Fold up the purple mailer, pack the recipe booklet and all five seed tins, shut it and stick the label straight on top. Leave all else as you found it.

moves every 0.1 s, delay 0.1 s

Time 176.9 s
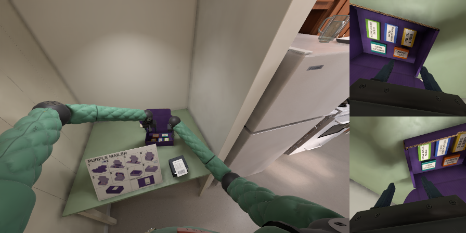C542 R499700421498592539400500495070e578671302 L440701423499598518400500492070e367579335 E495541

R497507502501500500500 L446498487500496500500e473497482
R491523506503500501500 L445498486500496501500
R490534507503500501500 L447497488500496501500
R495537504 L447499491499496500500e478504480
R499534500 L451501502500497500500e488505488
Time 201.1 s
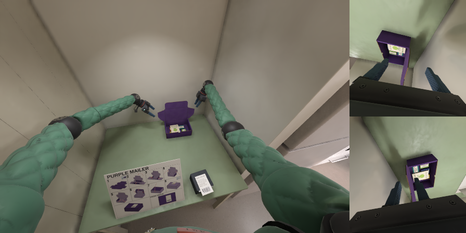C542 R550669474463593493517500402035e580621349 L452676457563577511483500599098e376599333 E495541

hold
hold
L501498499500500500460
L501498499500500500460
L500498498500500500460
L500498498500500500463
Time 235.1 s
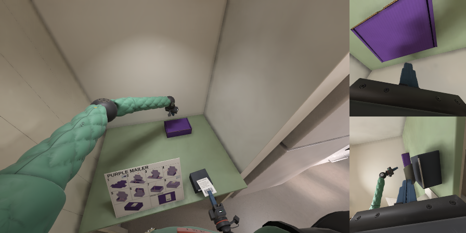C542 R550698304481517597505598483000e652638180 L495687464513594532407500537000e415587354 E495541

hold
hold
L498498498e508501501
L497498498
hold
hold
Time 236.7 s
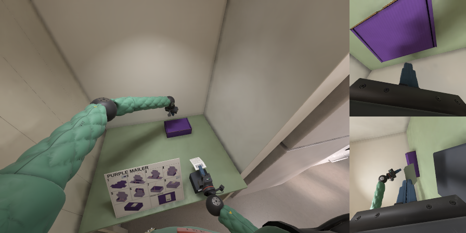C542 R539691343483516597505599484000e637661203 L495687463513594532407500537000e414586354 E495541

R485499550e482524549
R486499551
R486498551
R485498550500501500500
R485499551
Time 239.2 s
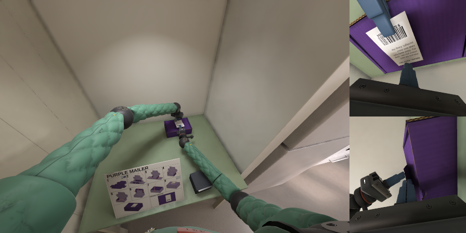C542 R512705442487514598504599487000e585680280 L508706464513594532407500537000e434599351 E495541

L499505498
L500502498
L500501498
L499500498
R499498499 L499501498
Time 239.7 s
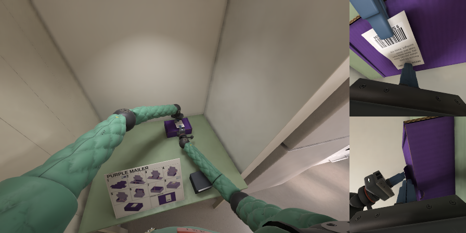C542 R512705442487514598503599487000e585679281 L508708464513594532407500537000e436601351 E495541

L498501499
hold
hold
hold
R499498499500500500514
R499498499500500500512
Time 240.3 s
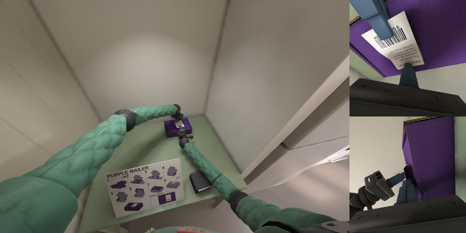C542 R512705442488514598503599486000e584680281 L508708464513594532407500537000e436601351 E495541

hold
L499502498
R500498497
R500495495
R503493484500501500500
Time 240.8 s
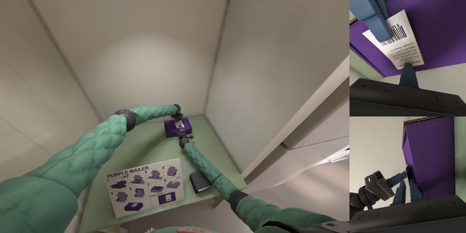C542 R512705442488514598503599486012e585680281 L508708464513594532407500537000e436601351 E495541

R509491466
R514489457e526502473 L499498497
R517487456 L500491494
R518485458 L502487486
R519483457 L504490474
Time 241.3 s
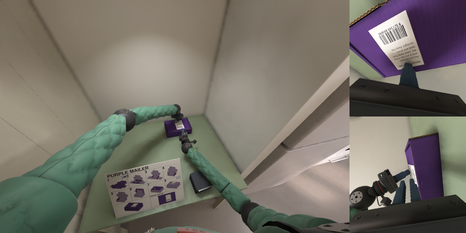C542 R518701423488514598503599486012e600681264 L508706462513594532407500537000e432599351 E495541

R515485467 L504497472e491498500
R507492484 L502503482e504504499
R502497497 L501504494
L500506498
L500504499
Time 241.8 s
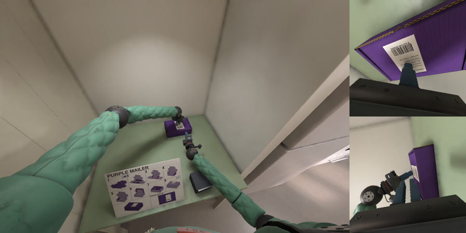C542 R524696413488514598503599486012e606680258 L510707455513594532407500537000e428597352 E495541

L500502498
L499500498
L499502497
L499498496
R499499500 L500491493
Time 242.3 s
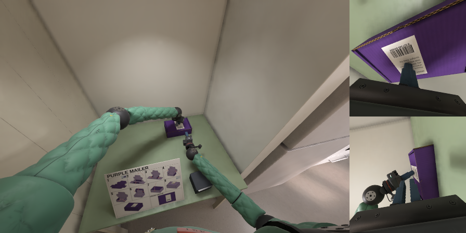C542 R524696413488514598503599486012e606680258 L510708455513594532407500537000e428598352 E495541

L502487486
L504489474
L504497473e495498500
L503502482
L501504494
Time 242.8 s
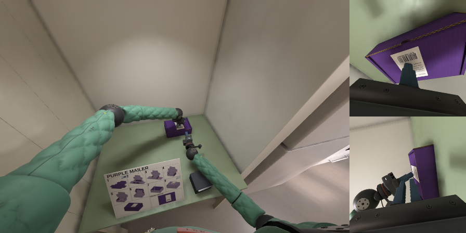C542 R524696413488514598503599486012e606680258 L512706445513594532407500537000e422594352 E495541

L500505498
L499504499
L498503498
L499502498
L499502498
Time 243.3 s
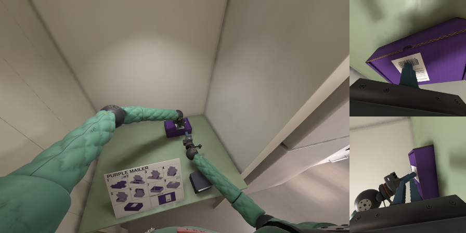C542 R524696413488514598503599486012e606680258 L512708444513594532407500537000e422596352 E495541

L499503498
L499505498
hold
hold
hold
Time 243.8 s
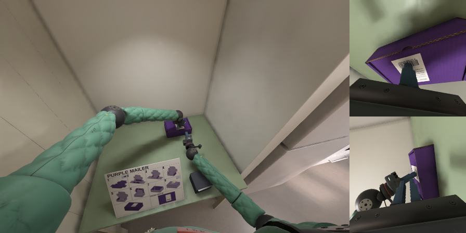C542 R524696414488514598503599486012e606680259 L512709445513594532407500537000e423596352 E495541

hold
L499486497
L499470497e496485504
L499472498
L500487497
hold
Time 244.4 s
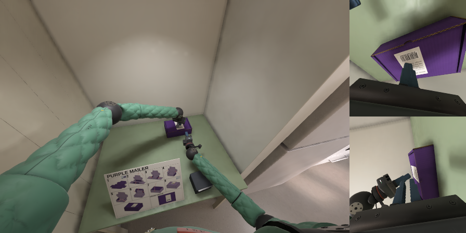C542 R524697413488514598503599486012e606680257 L512701444513594532407500537000e419590353 E495541

hold
hold
hold
hold
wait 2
R501495492500500500540 L486485492499498500540
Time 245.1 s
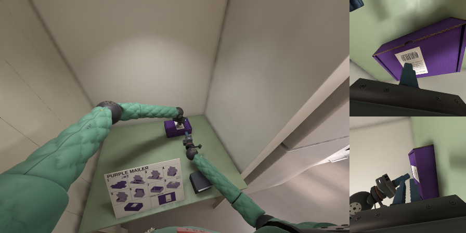C542 R524697413488514598503599486012e606680258 L513701444513594532407500537000e419590353 E495541

R504492485500500500540 L472473486497496501540
R505490481501500500540 L461469485496495501540e467482498
R504490482501500500540 L460474484496495501540e468484496
R505492483500500499527 L457480485496496501540e467489493
R505492485 L455486486496496501500e467492491
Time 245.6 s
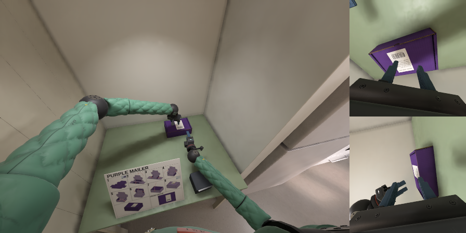C542 R527693406488514598503599487076e612679252 L497688438509596528405501530070e400579351 E495541

R503495490 L453489487496495501500e469493491
L452491487496495501500e470494490
L453491487496495501500e471495489
L457490488497496501500e475495490
L473493491498497501500e485499493
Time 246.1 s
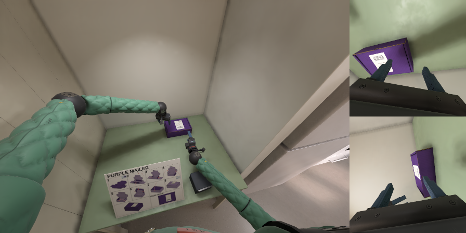C542 R528692403488514598504599486079e614678250 L472684431506597522402501522080e381573344 E495541

hold
L500499498
R501498500
hold
hold
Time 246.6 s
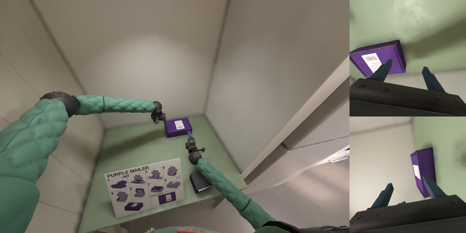C542 R528691403488514598504599486079e614678250 L468683430504598521402500520080e379573344 E495541

hold
hold
hold
hold
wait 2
R500498498
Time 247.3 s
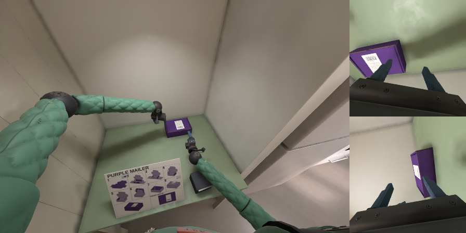C542 R528691403488514598504599487079e614678250 L468683430504598521402500520080e379573344 E495541

hold
hold
hold
hold
hold
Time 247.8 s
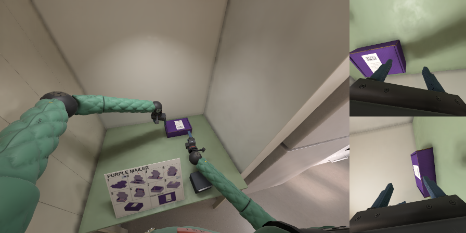C542 R528691402488514598504599487079e614678250 L468683430504598521402500520080e379573344 E495541

hold
hold
hold
hold
hold
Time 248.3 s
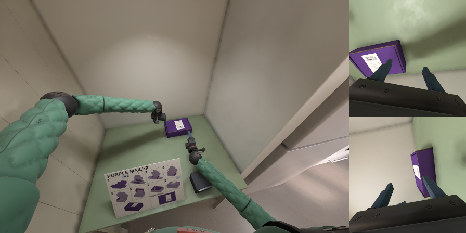C542 R528691402488514598504599487079e614678250 L468683430504598521402500520080e379573344 E495541

done
